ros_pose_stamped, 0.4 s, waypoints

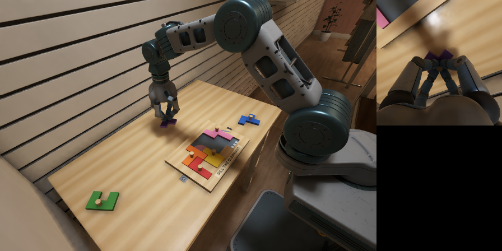R 651 164 838, 0 0 -100, 94 34 0, 10, tips 0 -13 157, 15 0 157, 0 15 158, -14 0 156. Camera 176 522 1302, 52 -53 -67, -73 -68 -3
pose: {position: {x: 0.6513, y: 0.1637, z: 0.8376}, orientation: {x: 0.575, y: 0.818, z: 0.001, w: 0.000}}
gripper: {position: 0.0095}
thumb: {thumb_x: 0.0000, thumb_y: -0.0134, thumb_z: 0.1573}
index: {index_x: 0.0147, index_y: 0.0000, index_z: 0.1566}
middle: {middle_x: 0.0000, middle_y: 0.0151, middle_z: 0.1577}
ring: {ring_x: -0.0141, ring_y: 0.0000, ring_z: 0.1563}

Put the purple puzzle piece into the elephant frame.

pose: {position: {x: 0.5651, y: 0.1500, z: 0.8483}, orientation: {x: 0.370, y: 0.929, z: -0.005, w: 0.001}}
gripper: {position: 0.0000}
thumb: {thumb_x: 0.0000, thumb_y: 0.0026, thumb_z: 0.1478}
index: {index_x: -0.0083, index_y: 0.0000, index_z: 0.1426}
middle: {middle_x: 0.0000, middle_y: -0.0104, middle_z: 0.1417}
ring: {ring_x: 0.0069, ring_y: 0.0000, ring_z: 0.1433}
